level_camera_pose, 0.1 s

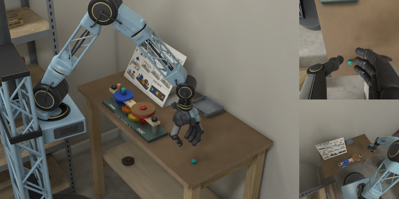R 154 1227 1624, 2 100 2, 88 -3 48, 32, tips 0 -29 175, 30 27 178, 0 27 178, -30 27 178. Base. Camera 1321, 0 53 85, 100 0 0
R539807656502600502588497548032t500500500i500500500m500500500r500500500 B500500500

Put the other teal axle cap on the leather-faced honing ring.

R546811647503600501588497548035t500499501i500502500m500502500
